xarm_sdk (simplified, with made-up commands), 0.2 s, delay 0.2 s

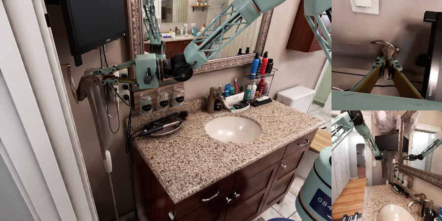R 889 -676 451, 90 -43 -10, 9 -4 100, 7. Base. Camera 1032 101 716, -45 -75 -49, -86 51 2
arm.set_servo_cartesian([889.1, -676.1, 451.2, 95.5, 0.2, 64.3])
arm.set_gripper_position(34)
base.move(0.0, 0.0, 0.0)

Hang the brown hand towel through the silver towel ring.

arm.set_servo_cartesian([941.2, -696.0, 454.6, 91.1, -0.1, 64.2])
arm.set_gripper_position(22)
base.move(-0.2, -0.1, 0.0)
